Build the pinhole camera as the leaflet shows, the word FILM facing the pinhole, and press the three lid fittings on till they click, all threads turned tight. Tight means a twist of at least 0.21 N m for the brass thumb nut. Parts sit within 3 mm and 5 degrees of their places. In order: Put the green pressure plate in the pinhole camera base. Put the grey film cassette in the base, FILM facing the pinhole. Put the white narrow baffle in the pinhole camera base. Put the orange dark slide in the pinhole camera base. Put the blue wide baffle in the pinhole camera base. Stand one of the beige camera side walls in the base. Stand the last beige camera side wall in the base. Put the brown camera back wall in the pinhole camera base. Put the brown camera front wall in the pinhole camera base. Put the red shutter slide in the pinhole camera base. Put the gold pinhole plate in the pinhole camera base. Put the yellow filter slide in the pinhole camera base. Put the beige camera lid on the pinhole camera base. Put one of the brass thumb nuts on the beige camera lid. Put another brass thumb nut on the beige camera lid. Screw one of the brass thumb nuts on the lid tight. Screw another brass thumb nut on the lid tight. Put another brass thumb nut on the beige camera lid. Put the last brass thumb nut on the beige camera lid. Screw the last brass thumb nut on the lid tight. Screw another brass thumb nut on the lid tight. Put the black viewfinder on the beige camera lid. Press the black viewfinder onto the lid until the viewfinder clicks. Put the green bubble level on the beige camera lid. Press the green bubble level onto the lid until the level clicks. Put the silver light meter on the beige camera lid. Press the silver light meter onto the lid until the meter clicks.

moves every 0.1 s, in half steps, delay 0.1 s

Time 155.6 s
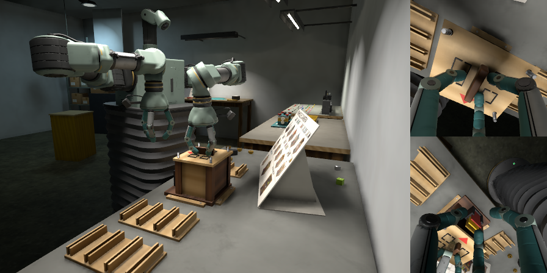C513 R459549465500600500512500599044t500470647i526515647m474515646e405488422 L501559459505600507549504413041t500525645i528484647m476487646e529495518

Lt500510503
Lt500508502m497499501
Lt500504501i498501499m499501500
Lt500495499i491505497m507505498
Lt500488497i485509494m514509494
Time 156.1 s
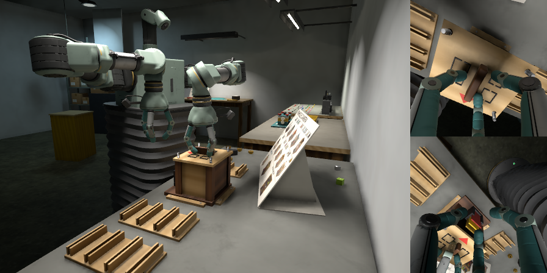C513 R459549465500600500512500599044t500470647i526515647m474515646e404488422 L501559459505600507549504413046t500533646i527485646m475484646e529495518

Lt500485495i482510492m517511492
L498500504501500499500t500503501i507496502m493496502
L498486504t500509503i512493504m487492505
L498470504t500510504i514492505m484489506
L502448514499496501500t500506502i506497502m492495502
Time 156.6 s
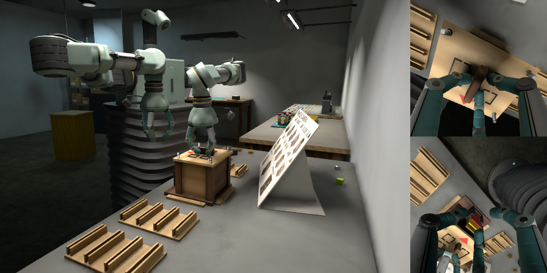C513 R460549465500600500512500599044t500470647i526515647m474515646e404488422 L501559459506600508549504413034t500526645i522487645m479488645e529495517

L507434531497488500500t500500501i500500501m499499500e526468522
R505498506 L525442567496472501500t500499500i497501499e562478549
R514498512 L540470605494456500500m503501500e594504577
R521498516500498500500 L556504631493442501500m502501500e611530599
R525496518e531494501 L563532638493436501500e610556608
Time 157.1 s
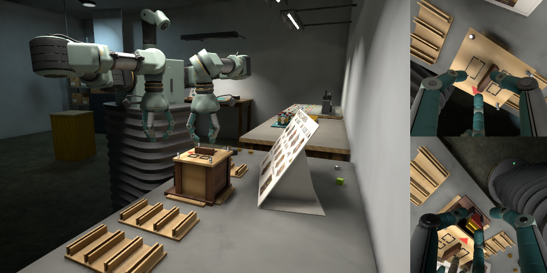C513 R460549465500600501512499599044t500470647i526515647m474515646e406488422 L504549467505600506560502420045t500530647i526485646m473484647e538490525

R518498513 L568554634494434500500e600570612
L565564625496434501500
L563576620496436501500
L561584615496436501500
L560588608496440501500
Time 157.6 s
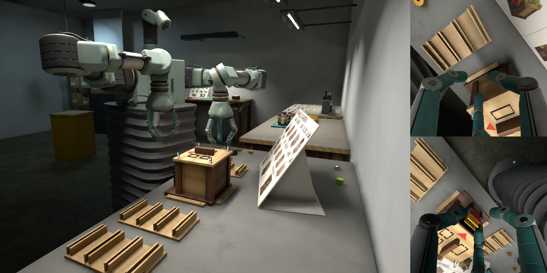C513 R463549467500600501511499599044t500470647i526515647m474515646e410487422 L518560495502600502590499456044t500530647i526485646m474485647e559503549

L558590600497446503500
L545578581499458501500
L532558558499470501500
L516532532500482500500
L505514514
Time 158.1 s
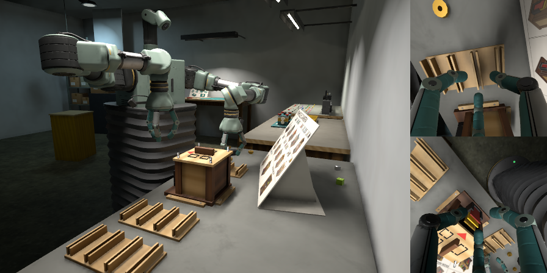C513 R464549467500600501511499599044t500470647i526515647m474515646e410487422 L529577514500600500600500492044t500530647i526485646m474485647e566519573

L500502506500498500500
L499498501
hold
hold
hold
hold
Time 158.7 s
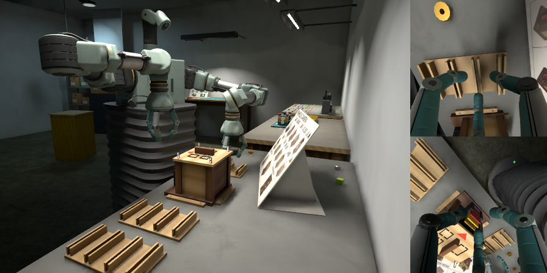C513 R463549467500600501511499599044t500470647i526515647m474515646e410487422 L530579515500600500600500496044t500530647i526485646m474485647e566520575

R500496506
hold
L499498501
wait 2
R499498501 L499498501 B500501502
B500503510
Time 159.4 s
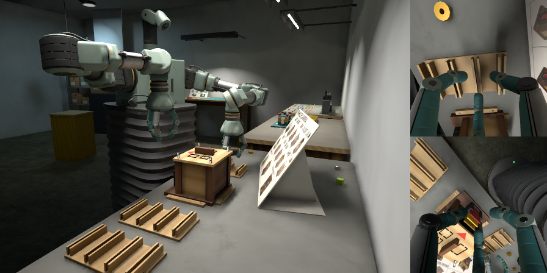C513 R464549468500600501511499599044t500470647i526515647m474515646e410487422 L530579515500600500600500495044t500530647i526485646m474485647e566520575

B500506524
B500510539
B500515553
B500518564
B500521573
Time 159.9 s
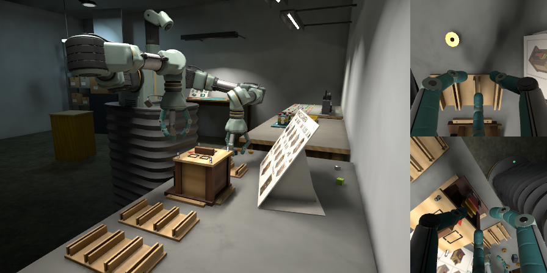C513 R477549475500600501499499600044t500470647i526515647m474515646e426487423 L537579530500600500600500507044t500530647i526485646m474485647e566520591

B500521577
B500522578
B499521576
B499520571
B499517562
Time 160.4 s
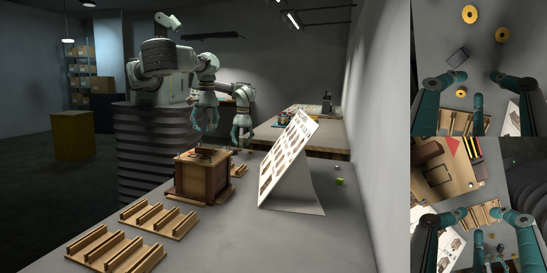C513 R505549498500600501473499596044t500470647i526515647m474515646e468487434 L548579567500600500594500533044t500530647i526485646m474485647e560520632

B500513550
B500509535
B501505520
hold
hold
